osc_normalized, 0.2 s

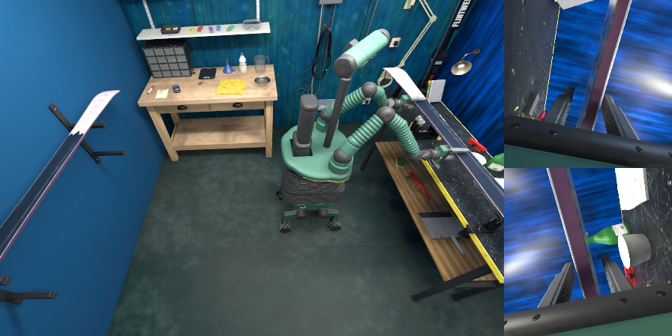R 712 -260 161, 100 -1 -1, -1 0 -100, 47. L 718 240 160, 100 -1 0, 0 0 100, 47. Base. Camera -457 -1141 1176, -3 64 -77, 100 -2 -5

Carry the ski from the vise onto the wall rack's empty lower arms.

[0.114, -0.002, -0.001, 0.000, 0.000, 0.000, 0.15, 0.110, -0.001, -0.002, -0.001, 0.000, -0.007, 0.14, 0.000, 0.000, 0.000]
